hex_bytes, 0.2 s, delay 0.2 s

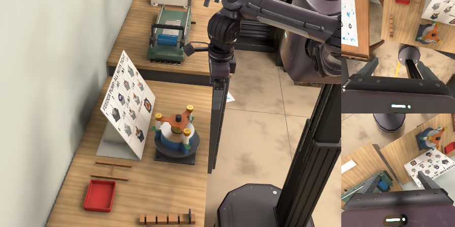R 206 754 1592, -17 97 -17, -47 -23 -85, 110. L 154 704 899, 0 100 0, 2 0 100, 110. Base. Camera 1245, 2 66 75, 100 -4 0

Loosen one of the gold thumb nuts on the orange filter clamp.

86B81B9D47A5872801000800800800800800800000800800800
